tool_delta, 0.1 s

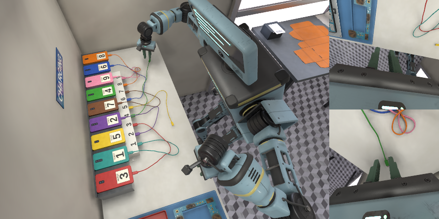R -117 930 1000, -1 100 -1, -97 0 24, 23. L 143 765 201, -1 100 -2, -27 2 96, 23. Base. Camera 1857, 0 85 53, 100 0 0

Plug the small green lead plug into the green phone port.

R494500500499500539500 L500500500 B500500500
